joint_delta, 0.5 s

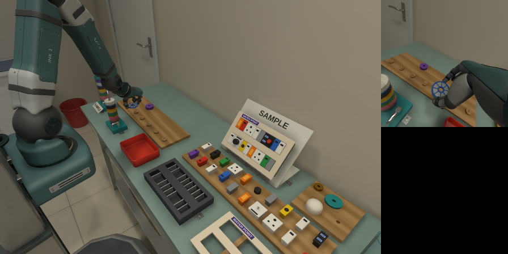R joints -23 20 139 -22 35, 468 209 177, 3 38 -92, 100 -7 1, 28, tips 15 16 124, 15 75 125, 6 44 64. Torso joints 691. Base. Camera -14 -659 718, 58 58 -58, 70 -71 -1

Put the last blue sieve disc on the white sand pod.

R370424432644503485t500507499i501493499m500500500
